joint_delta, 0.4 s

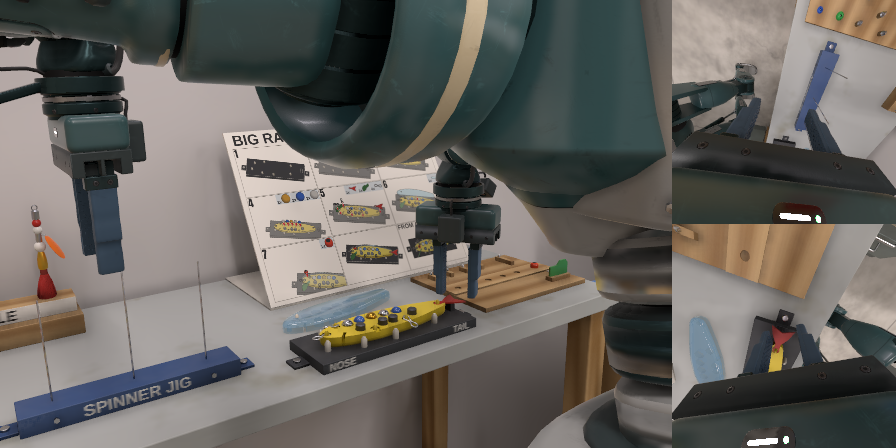R joints 57 46 -76 116 -115 90 125, 380 -168 48, 0 0 -100, -85 -53 0, 35. L joints 120 81 -116 132 -84 89 -40, 323 316 201, 0 0 -100, 100 0 0, 63. Torso joints 429. Base. Camera -233 405 341, 83 -50 -23, -52 -85 -3

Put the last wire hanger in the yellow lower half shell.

R525598518513553485267484 B500500500
